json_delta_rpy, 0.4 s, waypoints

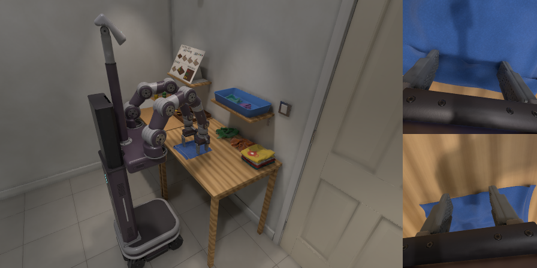R 436 -96 48, 1 4 -100, -100 0 -1, 59. L 437 77 15, 0 -13 -99, -100 0 0, 94. Base. Camera -294 -1190 951, 48 72 -50, 84 -54 2

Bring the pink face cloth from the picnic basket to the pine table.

{"right": {"position": {"x": -0.6, "y": 0.1, "z": -0.1}, "rotation": {"roll": -0.3, "pitch": 0.1, "yaw": 0.5}}, "left": {"position": {"x": -0.3, "y": 14.4, "z": -2.0}, "rotation": {"roll": -0.3, "pitch": 0.1, "yaw": 0.0}}, "base": {"forward": -0.1, "left": 0.0, "turn_left": 0.0}}
